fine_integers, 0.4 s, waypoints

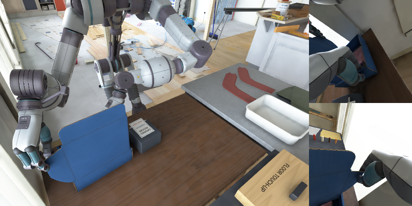R 655 -582 231, 20 5 -98, 79 -60 14, 0, tips 22 46 153, 24 72 155, 8 54 88. L 483 -299 63, 24 5 -97, -20 98 0, 0, tips 21 -42 153, 25 -67 155, 9 -56 79. Base. Camera 1116 -518 736, -63 47 -61, 58 82 3
65539,-58249,23083,27475,13839,3164,0,2174,4585,15299,2443,7156,15478,843,5428,8780,48337,-29883,6299,-2866,28837,346,0,2125,-4208,15280,2475,-6665,15481,870,-5606,7853,0,0,0

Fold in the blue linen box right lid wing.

64938,-58192,22979,28204,12156,3348,0,2215,4628,15286,2443,7120,15509,843,5429,8979,48371,-29822,5825,-2874,28848,383,0,2488,-5134,15063,2672,-5627,15158,871,-5609,7843,15,-3,-1
